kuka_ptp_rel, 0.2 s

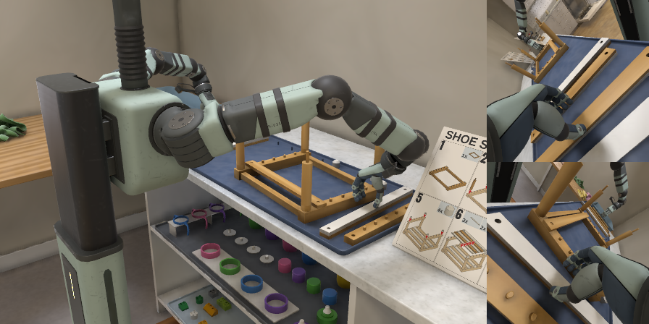R joints 116 34 -4 63 -50 -66 -80, 507 -336 53, -5 1 -100, -6 100 1, 42, tips 13 12 104, 18 66 106, 4 67 105, -10 67 102. L joints 109 42 20 42 11 -87 -130, 525 431 67, -4 -1 -100, 1 100 -1, 41, tips 13 -12 104, 18 -66 105, 3 -66 105, -11 -67 102. Torso joints 676. Base. Camera -428 -1072 634, 55 75 -38, 80 -60 -2

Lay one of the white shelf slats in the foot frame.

R: PTP_REL {A1 -2.94, A2 -0.10, A3 0.71, A4 -1.32, A5 0.18, A6 1.24, A7 -1.00}
R: GRIP(30.2)
R: SET_thumb({thumb_x 0.0, thumb_y 6.9, thumb_z -0.2})
R: SET_index({index_x 0.0, index_y -6.8, index_z 0.0})
R: SET_middle({middle_x 0.0, middle_y -5.7, middle_z 0.0})
R: SET_ring({ring_x 0.0, ring_y -5.6, ring_z 0.0})
L: PTP_REL {A1 0.12, A2 0.07, A3 -0.06, A4 0.16, A5 0.01, A6 0.07, A7 -0.05}
L: GRIP(41.3)
